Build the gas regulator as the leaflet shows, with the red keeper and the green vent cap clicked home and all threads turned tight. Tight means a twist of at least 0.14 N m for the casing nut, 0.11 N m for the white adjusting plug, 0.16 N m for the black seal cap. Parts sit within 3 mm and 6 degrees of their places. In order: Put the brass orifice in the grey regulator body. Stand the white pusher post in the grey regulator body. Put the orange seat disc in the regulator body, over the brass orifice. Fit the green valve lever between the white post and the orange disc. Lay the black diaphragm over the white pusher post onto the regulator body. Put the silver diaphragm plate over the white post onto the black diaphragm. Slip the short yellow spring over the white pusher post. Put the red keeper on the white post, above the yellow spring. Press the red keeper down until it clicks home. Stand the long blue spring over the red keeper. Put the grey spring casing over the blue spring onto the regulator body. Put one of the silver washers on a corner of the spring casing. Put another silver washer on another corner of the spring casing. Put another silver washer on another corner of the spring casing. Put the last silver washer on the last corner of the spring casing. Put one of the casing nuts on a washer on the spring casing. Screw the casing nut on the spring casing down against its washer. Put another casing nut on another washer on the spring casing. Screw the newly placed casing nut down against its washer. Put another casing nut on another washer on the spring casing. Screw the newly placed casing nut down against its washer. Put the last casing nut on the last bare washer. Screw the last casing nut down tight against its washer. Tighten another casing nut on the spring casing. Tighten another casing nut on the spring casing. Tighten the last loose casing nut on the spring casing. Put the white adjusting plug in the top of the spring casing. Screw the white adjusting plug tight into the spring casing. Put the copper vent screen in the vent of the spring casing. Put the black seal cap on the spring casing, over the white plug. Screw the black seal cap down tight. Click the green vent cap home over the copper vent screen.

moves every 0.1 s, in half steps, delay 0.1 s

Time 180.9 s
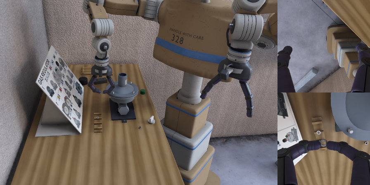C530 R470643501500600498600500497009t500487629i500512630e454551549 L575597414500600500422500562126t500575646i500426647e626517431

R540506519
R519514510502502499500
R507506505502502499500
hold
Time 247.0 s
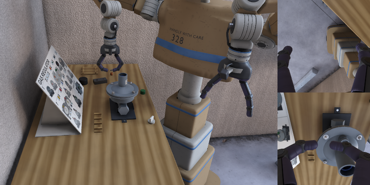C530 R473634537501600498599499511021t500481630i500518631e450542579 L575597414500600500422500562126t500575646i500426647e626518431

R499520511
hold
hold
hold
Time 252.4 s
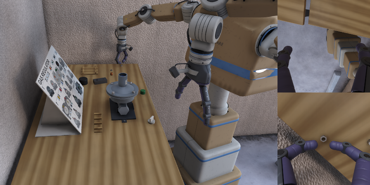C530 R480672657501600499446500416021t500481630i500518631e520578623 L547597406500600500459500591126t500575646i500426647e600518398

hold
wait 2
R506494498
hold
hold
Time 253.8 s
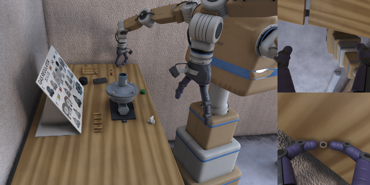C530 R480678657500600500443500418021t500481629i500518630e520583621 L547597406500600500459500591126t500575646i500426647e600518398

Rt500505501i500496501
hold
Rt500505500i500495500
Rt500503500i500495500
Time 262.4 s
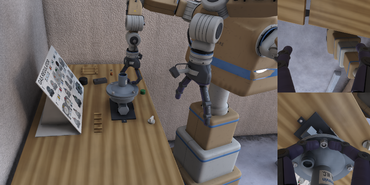C530 R500647534500600499582499443015t500484630i500515631e502550582 L547597406500600500459500591126t500575646i500426647e600517398

R479498502
R486498502
R515498487i500496498
R542498475i500495498
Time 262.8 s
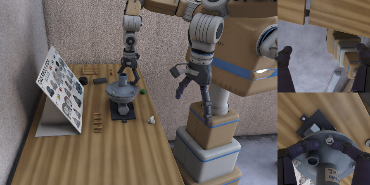C530 R496647534500600499583499444019t500484630i500519632e502551581 L547597406500600500459500591126t500575646i500426647e600517398

R532496486
R511498504t500501500i500499500
R504498517i500501501
R508498522t500504499
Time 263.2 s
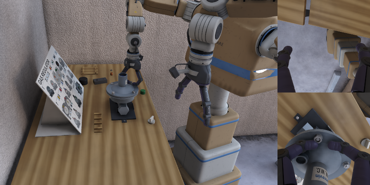C530 R500647531500600499583500444017t500481631i500515630e501551578 L547597406500600500459500591126t500575646i500426647e601517398

R514498520t500504498
R519498513t500505498
R522498505
R516498500t500505498
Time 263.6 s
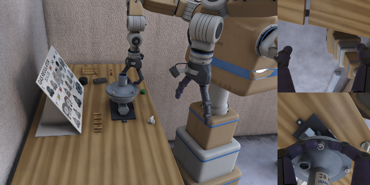C530 R502647534500600499582500443017t500482631i500516631e502551581 L547597406500600500459500591126t500575646i500426647e601517398

R486498512t500505498
R461498525t500505498
Rt500502499
R496496498t500498501
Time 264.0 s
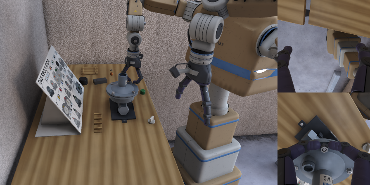C530 R499647537500600499582500443013t500487629i500516631e502551585 L547597406500600500459500591126t500575646i500426647e600517398

R501498486t500497501i500497499
R499498480
R492496481i500497499
R484496487500500500500i500496499
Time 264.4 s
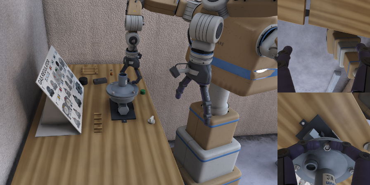C530 R499647536500600499583499444017t500485630i500518631e502551583 L547597406500600500459500591126t500575646i500426647e600518398

R482498497i500495498
R488498502i500494498
R519498489i500494497e498496486
R545498475i500494497e498496473
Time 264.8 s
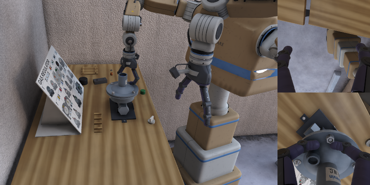C530 R496647534500600499583499444018t500484630i500518632e501551581 L547597406500600500459500591126t500575646i500426647e600517398

R534498484e499498483
R510498505i500501501
R504498517i500503501
R508498522
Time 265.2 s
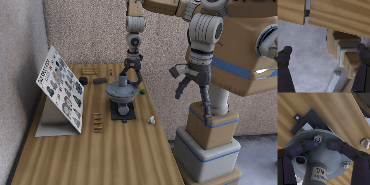C530 R500647531500600499583500444014t500482631i500513629e501551578 L547597406500600500459500591126t500575646i500426647e601517398

R514498522t500503499i500502501
R520498514t500504498
R521498503
R516498500t500505498
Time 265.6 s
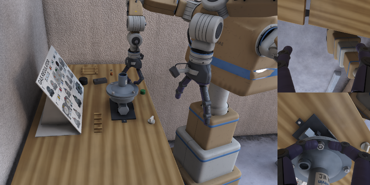C530 R502647535500600499583500444017t500482631i500516630e502551581 L547597406500600500459500591126t500575646i500426647e601517398

R486498512
R461498525t500505498
R470496517t500502499
R494496500t500498501
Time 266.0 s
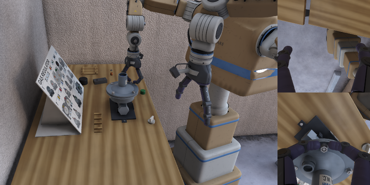C530 R501647536500600499583499444013t500486629i500516631e502551584 L547597406500600500459500591126t500575646i500426647e600517398

R501498486i500497499
R499498480i500496499
R492496481
R486496486i500496499
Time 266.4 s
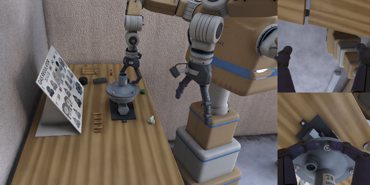C530 R499647536501600499583499444017t500485630i500518631e502551583 L547597406500600500459500591126t500575646i500426647e600517398

R482498497i500495498
R488498502
R518498490i500494497
R545498475i500494497
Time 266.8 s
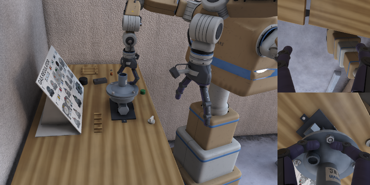C530 R496647534500600499583499444017t500484630i500518632e501551581 L547597406500600500459500591126t500575646i500426647e600517398

R534498484
R508498504i500501501
R504498517i500503502
R508498522
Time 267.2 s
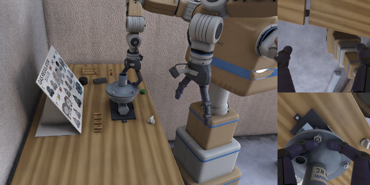C530 R501647530500600499583500444014t500482631i500513629e501551578 L547597406500600500459500591126t500575646i500426647e601517398

R514498522t500503499
R519498516t500504498i500501500e501496510
R522498505e500496497
R516498500t500505498
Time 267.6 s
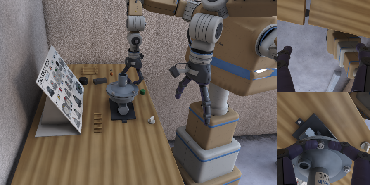C530 R502647534500600499583500444017t500481631i500515631e502551582 L547597406500600500459500591126t500575646i500426647e601517398

R486498512t500505498
R461498525
R470498517
R496498498t500498501
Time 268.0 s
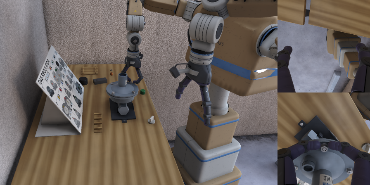C530 R501647536500600499583499444013t500486629i500516631e502551584 L547597406500600500459500591126t500575646i500426647e600517398

R501498486i500497499
R497498481i500496499
R490496482
R487496488
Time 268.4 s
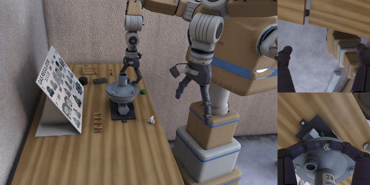C530 R499647536501600499583499444017t500485630i500518631e502551583 L547597406500600500459500591126t500575646i500426647e600517398

R485498497i500495498
R488498502i500494498
R517498489
R545498475i500494497
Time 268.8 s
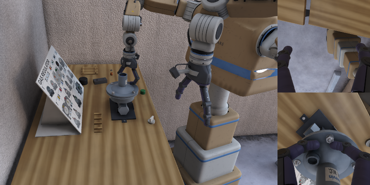C530 R496647534500600499583499444017t500484630i500518632e501551581 L547597406500600500459500591126t500575646i500426647e600517398

R534498484i500497498
R510498505i500501500
R504498517i500503501
R505498522t500502499
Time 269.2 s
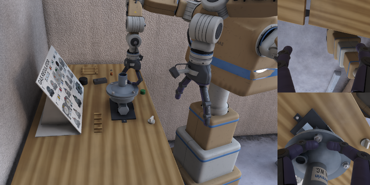C530 R500647531500600499583500444014t500482631i500513629e501551578 L547597406500600500459500591126t500575646i500426647e600517398

R501498520
R498498513t500503498
R496498508
Rt500502499
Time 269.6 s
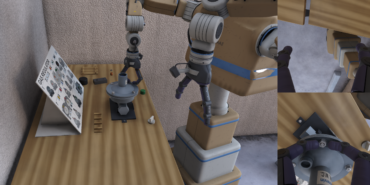C530 R500647534500600499583499444015t500484630i500515630e501551581 L547597406500600500459500591126t500575646i500426647e601517398

Rt500500501
Rt500499501
R500498500
R492498499
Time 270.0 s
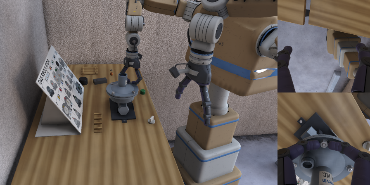C530 R500647534500600499583499444014t500484630i500515630e501551582 L547597406500600500459500591126t500575646i500426647e600517398

R480500498
R479500500
R486500502i500497500
R517498489e500494482
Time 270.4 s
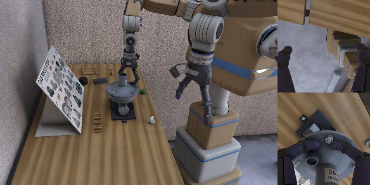C530 R496647534500600499583499444017t500484630i500518631e501552581 L547597406500600500459500591126t500575646i500426647e600517398

R543498477i500496500
R534498484
R510498502i500500499
R504500515t500503499i500501500
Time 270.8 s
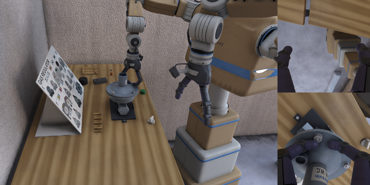C530 R500647530500600499583500444017t500481631i500515631e501551578 L547597406500600500459500591126t500575646i500426647e600517398

R508500522t500503499
R515500524
R520498514t500504498
R522498505t500505498
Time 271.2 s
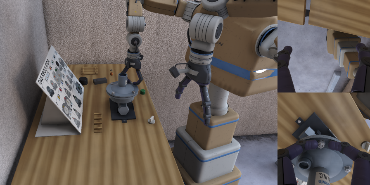C530 R501647534500600499583500444017t500481631i500515631e501551581 L547597406500600500459500591126t500575646i500426647e601517398

R516498500
R488498510t500506497
R463498524t500506497
R472496516t500502499
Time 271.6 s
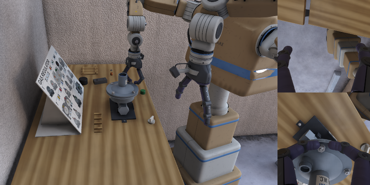C530 R502648536500600499583499444014t500485630i500515631e502551583 L547597406500600500459500591126t500575646i500426647e600518398

R494496500t500498501
R500498487i500496498
R497498481i500495498
R490498482t500499501i500495498
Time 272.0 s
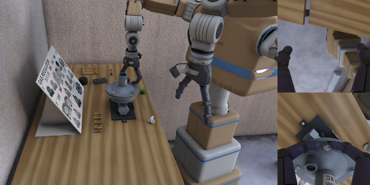C530 R499647536501600499583499444017t500485629i500519632e502551584 L547597406500600500459500591126t500575646i500426647e600518398

R485498489i500494498
R485496497
R488498502i500493497
R515498490
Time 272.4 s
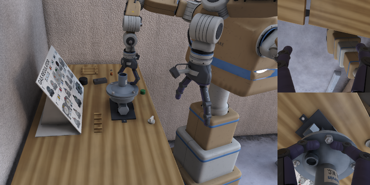C530 R496647533500600499583499444018t500484630i500519632e501551581 L547597406500600500459500591126t500575646i500426647e600518398

R543498477i500493497
R534498484i500497499
R510498502i500502501
R506500516i500503502
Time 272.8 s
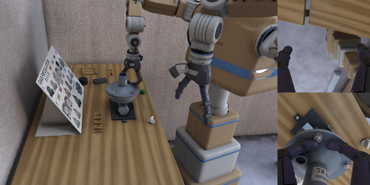C530 R500647530500600499583500444013t500482631i500512629e501552578 L547597406500600500459500591126t500575646i500426647e600517398

R508500522
R515500521t500503499i500502501
R519498513t500504498
R524498506e500496500
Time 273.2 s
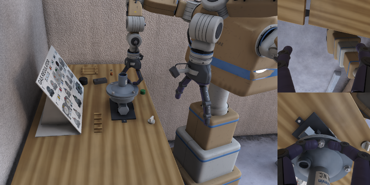C530 R501647534500600499583500444017t500481631i500515631e501552581 L547597406500600500459500591126t500575646i500426647e601517398

R517498501t500505497
R489498512t500507497
R463498524
R472498516t500502499
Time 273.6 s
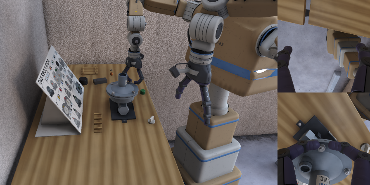C530 R501647536500600499583499444013t500486629i500515631e502551583 L547597406500600500459500591126t500575646i500426647e601517398

R494498500t500498501
R500498487i500495498
R496498483t500498501i500495498
R491498484i500495498
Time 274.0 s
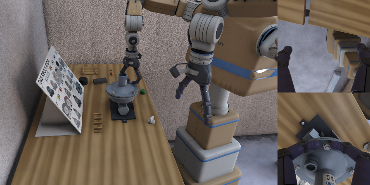C530 R499647536501600499583499444017t500485630i500519632e502551583 L547597406500600500459500591126t500575646i500426647e600518398

R488496489i500494498
R485496497i500494498
R488498502i500493497
R515498490
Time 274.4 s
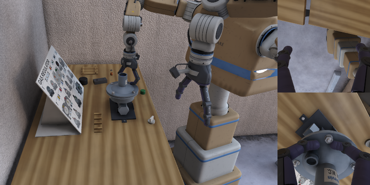C530 R496647533500600499583499444017t500484630i500519632e501551581 L547597406500600500459500591126t500575646i500426647e600517398

R542498475
R532498486i500497499
R511498504i500502501
R504500517
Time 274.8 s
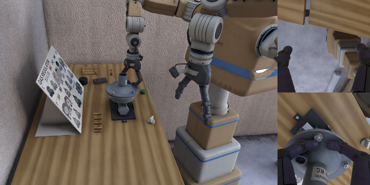C530 R500647530500600499583500444014t500482631i500512629e501552578 L547597406500600500459500591126t500575646i500426647e600517398

R507500523i500503501
R502500521t500503499i500502501
R497500515
R496498508t500503499
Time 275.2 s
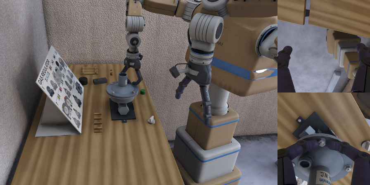C530 R500647534500600499583500444015t500484630i500515630e501552581 L547597406500600500459500591126t500575646i500426647e601517398

hold
Rt500499500
hold
R503494500t500496501i500503500
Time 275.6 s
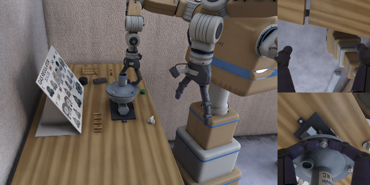C530 R500647534500600499583499444014t500485630i500515631e501552582 L547597406500600500459500591126t500575646i500426647e600517398

R504478502
R504458507e505472512
R489440527498504501500t500499500e511460535
R472436550497510500500e516464560
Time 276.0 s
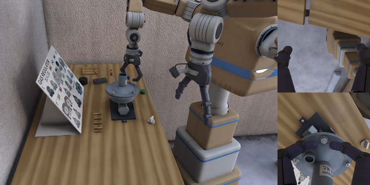C530 R500642535500600499583499444020t500482630i500518631e502549583 L547597406500600500459500591126t500575646i500426647e600517398

R451468575497516500500e517492572
R434510590497522503500e515518571
R427528596497524503500e517522567
R428530598498524504500
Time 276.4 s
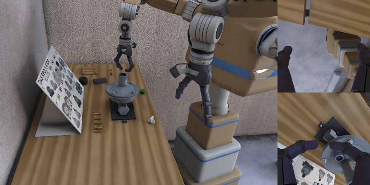C530 R487638552499600496574498433020t500481630i500518631e506546598 L547597406500600500459500591126t500575646i500426647e600518398

R433532601498526504500
R440534606498526504500
R450532608500524506500
R455532611498526507500
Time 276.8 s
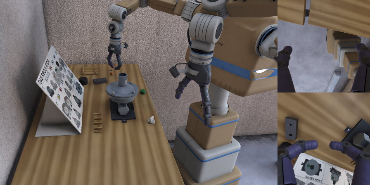C530 R474645571497600495562498422020t500481630i500518631e510552611 L547597406500600500459500591126t500575646i500426647e601518398

R466532615500526506500
R475532619500526506500
R483532619500526506500
R493532621500526506500
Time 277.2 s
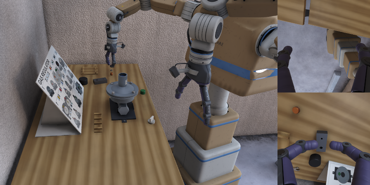C530 R466653599492600494544498410020t500481630i500518631e516558620 L547597406500600500459500591126t500575646i500426647e601518398

R497530623500526506500
R497532618500524506500
R498542606501522504500
R500550587501518504500
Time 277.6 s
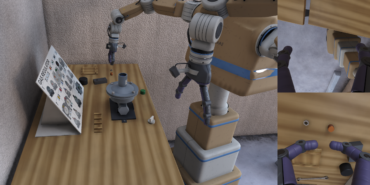C530 R464661626489599495527498404020t500481630i500518631e521563626 L547597406500600500459500591126t500575646i500426647e601518398

R500550550501510504500
R501542517
R503524500
hold
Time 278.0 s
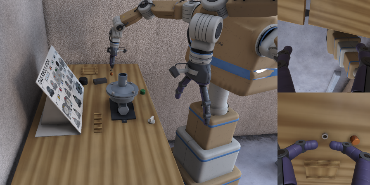C530 R464672635487599496521499402020t500481630i500518631e519570623 L547597406500600500459500591126t500575646i500426647e600518398

hold
R503496497
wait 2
R503494497
R503494495
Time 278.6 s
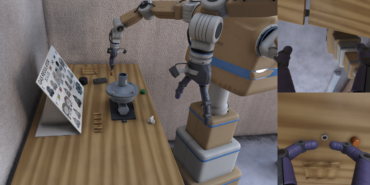C530 R464672635487599496521499402020t500481630i500518631e519571623 L547597406500600500459500591126t500575646i500426647e600518398

R505494496500502500500
R503496497
hold
hold
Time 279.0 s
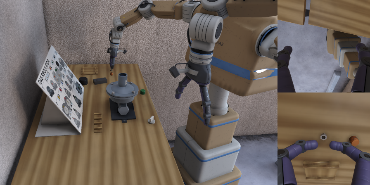C530 R464672635487599496520499402020t500481630i500518631e519571623 L547597406500600500459500591126t500575646i500426647e600518398

R503512500501502502500
R503528500501504502500
R503528497
R503516497
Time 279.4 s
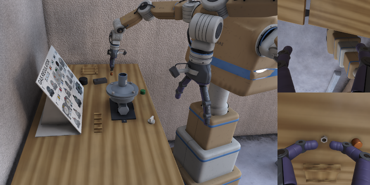C530 R464676635486599497518500402020t500481630i500518631e518573622 L547597406500600500459500591126t500575646i500426647e600518398

R503506500
R504500499
Rt500499501
Ri500501501
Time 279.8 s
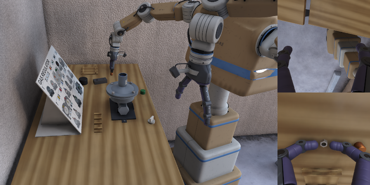C530 R464678635486599497518500402020t500482629i500518630e518575621 L547597406500600500459500591126t500575646i500426647e600518398

Rt500504501i500496501
hold
Rt500504501i500496501
Rt500503501i500496501
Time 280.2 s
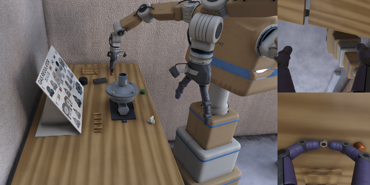C530 R464678635486599497518500402014t500485629i500515630e518575621 L547597406500600500459500591126t500575646i500426647e600518398

Ri500496501
Rt500498500i500499500
Rt500500499i500497498
Rt500502498i500495497
Rt500503498i500494497
